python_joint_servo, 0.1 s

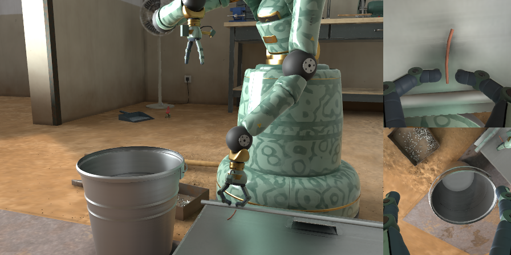R joints 83 30 -81 127 67 -100 3, 347 -33 518, 0 0 -100, 0 100 0, 83, tips 0 -50 96, 0 49 97. L joints 24 5 -9 50 -4 -44 138, 350 193 156, 14 11 -98, 60 -80 0, 10, tips 0 12 84, 0 -9 83. Torso joints 16. Camera 801 843 520, -45 -87 -20, -89 45 0
right.servo_j([1.449, 0.529, -1.407, 2.220, 1.161, -1.747, 0.047])
right.gripper.move(0.083)
right.move_thumb(0.000, -0.050, 0.096)
right.move_index(0.000, 0.049, 0.097)
left.servo_j([0.413, 0.081, -0.151, 0.867, -0.067, -0.762, 2.416])
left.gripper.move(0.010)
left.move_thumb(0.000, 0.012, 0.084)
left.move_index(0.000, -0.009, 0.083)
torso.move(0.016)

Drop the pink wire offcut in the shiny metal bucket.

left.servo_j([0.440, 0.082, -0.149, 0.809, -0.041, -0.735, 2.396])
left.gripper.move(0.016)
left.move_thumb(0.000, 0.013, 0.084)
left.move_index(0.000, -0.013, 0.085)
